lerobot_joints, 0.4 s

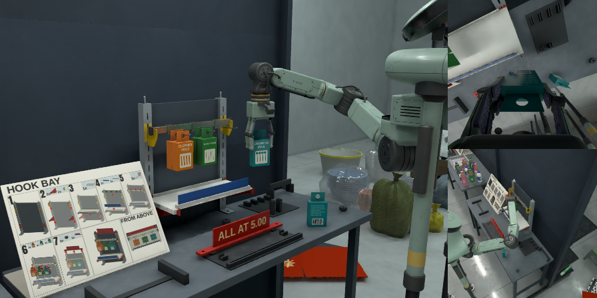R joints 38 108 -71 99 -68 105 -91, 678 121 293, -1 0 -100, -38 -93 1, 65. Torso joints 618. Base. Camera -335 1268 575, 71 -68 -19, -69 -72 0
{"j1.pos": 37.9, "j2.pos": 107.9, "j3.pos": -71.1, "j4.pos": 98.9, "j5.pos": -68.4, "j6.pos": 105.3, "j7.pos": -90.8, "grip.pos": 54, "t1.pos": 618.0, "forward.pos": 0.0, "left.pos": 0.0, "turn_left.pos": 0.0}

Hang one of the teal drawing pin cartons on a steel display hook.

{"j1.pos": 26.4, "j2.pos": 108.6, "j3.pos": -72.1, "j4.pos": 85.6, "j5.pos": -71.9, "j6.pos": 108.9, "j7.pos": -113.8, "grip.pos": 51, "t1.pos": 618.1, "forward.pos": 0.0, "left.pos": 0.0, "turn_left.pos": 0.0}
